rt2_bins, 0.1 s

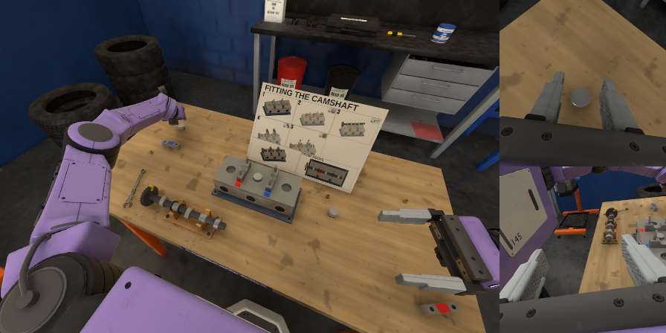R 319 -159 279, -23 96 -17, 97 23 1, 94. L 708 615 67, 59 36 -72, 52 -85 0, 47. Base. Head 22 50. Camera 122 28 618, 60 24 -76, 37 -93 0

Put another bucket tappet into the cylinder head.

0 128 128 128 128 128 128 0 128 128 123 128 128 128 129 128 128 128 128 128
